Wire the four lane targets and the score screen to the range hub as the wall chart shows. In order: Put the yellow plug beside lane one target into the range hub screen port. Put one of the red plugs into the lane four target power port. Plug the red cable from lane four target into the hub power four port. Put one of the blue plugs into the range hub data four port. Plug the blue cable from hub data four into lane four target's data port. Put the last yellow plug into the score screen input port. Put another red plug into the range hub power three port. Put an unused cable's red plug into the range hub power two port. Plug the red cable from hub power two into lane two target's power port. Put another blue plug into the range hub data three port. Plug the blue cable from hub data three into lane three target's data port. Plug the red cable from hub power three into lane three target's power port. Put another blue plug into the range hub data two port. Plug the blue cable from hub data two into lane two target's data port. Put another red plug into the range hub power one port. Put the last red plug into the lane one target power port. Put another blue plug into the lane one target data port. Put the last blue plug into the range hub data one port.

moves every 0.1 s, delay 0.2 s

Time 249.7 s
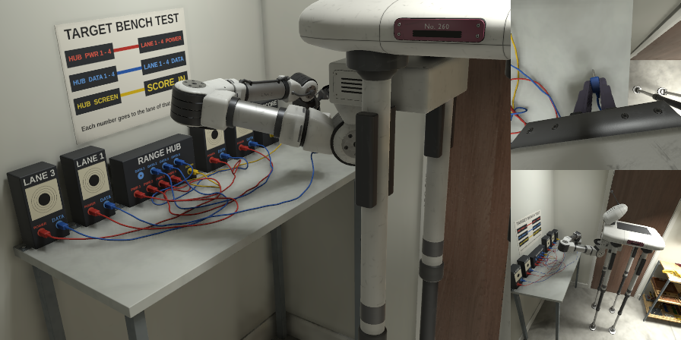C521 R537631635518590540591500458015e462570547

R443497479500481500500e502500444
R442500478500481500500
R442500478500482500500
R442500477500482500500e510504451
R442500477499482501500e511502457
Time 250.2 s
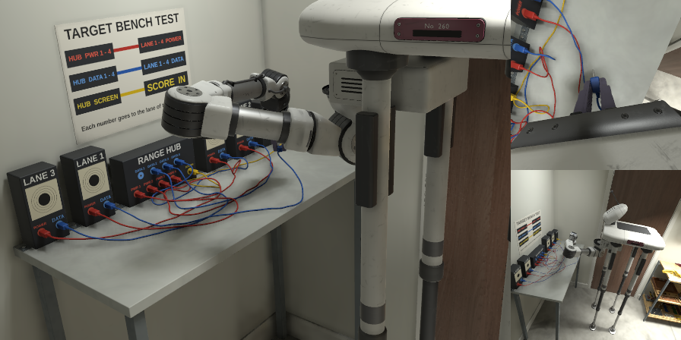C521 R509626624504590544600500491015e463569519

R442500477499481501500e512501461
R443500477500481500500e513502466
R442500477500481500500e513501469
R442500476500482500500e513500474
R443500476500482501500e512500478
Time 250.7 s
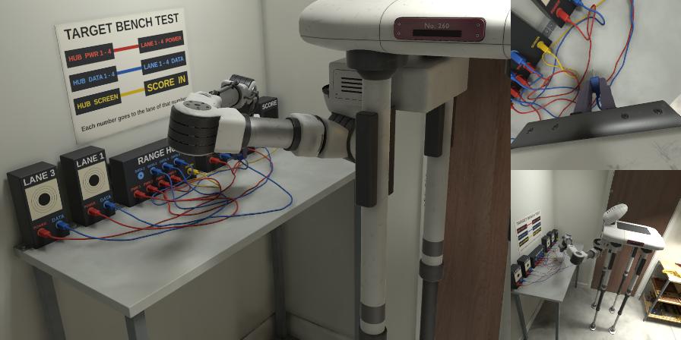C521 R480626612490590543597500522015e469571497

R443500476500481501500e510501482
R442501478500481500500e507501488
R441503480500481500500e504500494
R443507486499482500500e499500501
R446509492499482501500e494502509
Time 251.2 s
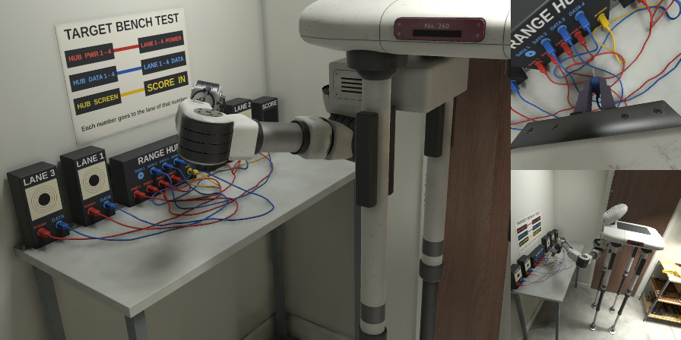C521 R452626599477590538585500552015e475572487

R455511498500485501500e492504512
R464511502500488501500e491504515
R476509504500492500500e493502512
R485507504500495500500e495502509
Re498502503
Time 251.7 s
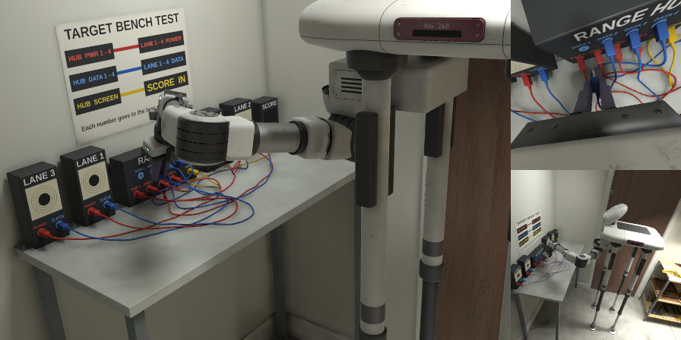C521 R427631595468590530568500573015e472573490

R498501501500499501500
hold
hold
hold
hold
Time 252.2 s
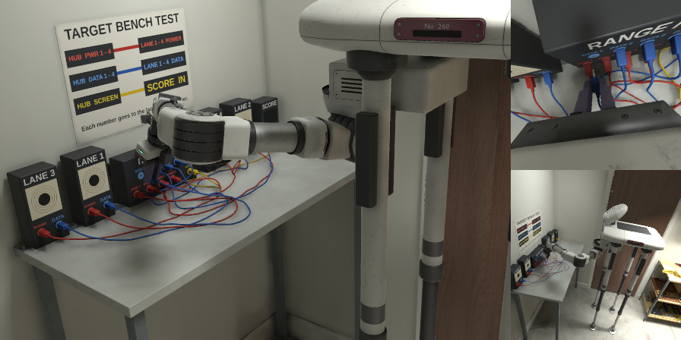C521 R423632596466590528564501577015e471574493

hold
R497499507501500500500
R493499513
R492500514
R492500510
R492500508
R491500508501500501500
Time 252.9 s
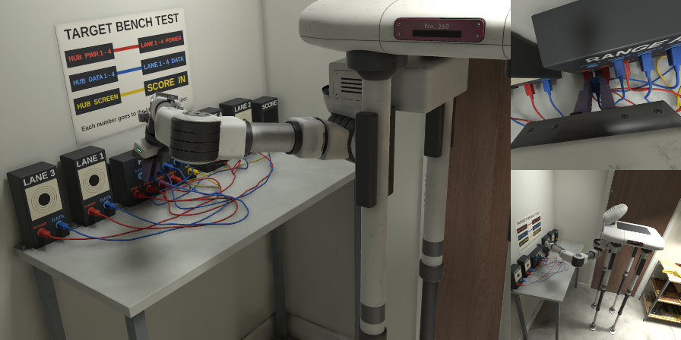C521 R420632600466590529564500577015e469575496

R490500509
R490500509
R492500508
R494500505
R495500504502500502500
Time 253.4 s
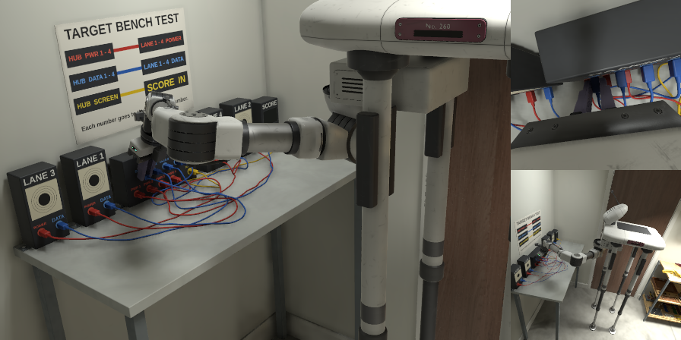C521 R417632603466590529564500577015e467576500

hold
hold
R498500502501500501500e501497499
R501500499e502496497
hold
